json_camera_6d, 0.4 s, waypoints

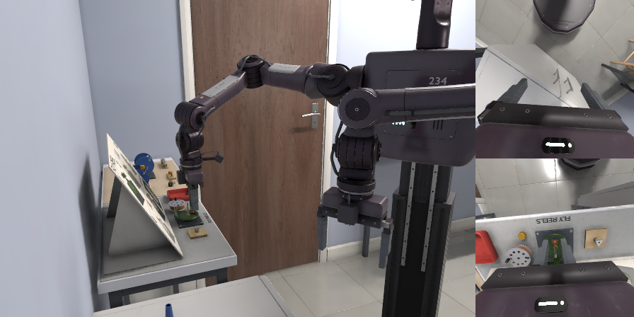R -137 145 1123, 3 96 27, 32 24 -91, 23. L 225 184 709, 3 96 27, 81 14 -57, 110. Base. Camera 486, -2 -96 -27
{"right": {"position": [-0.137, 0.145, 1.123], "rotation": [0.946, -0.113, 0.305, 0.324, 0.245, -0.914], "gripper": 0.023}, "left": {"position": [0.225, 0.184, 0.709], "rotation": [0.590, -0.229, 0.774, 0.807, 0.137, -0.575], "gripper": 0.110}, "base": [0.000, 0.000, 0.000]}

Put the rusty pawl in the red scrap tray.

{"right": {"position": [-0.138, 0.159, 1.126], "rotation": [0.945, -0.111, 0.306, 0.325, 0.242, -0.914], "gripper": 0.023}, "left": {"position": [0.224, 0.184, 0.709], "rotation": [0.590, -0.230, 0.774, 0.807, 0.137, -0.574], "gripper": 0.110}, "base": [0.000, 0.000, 0.000]}
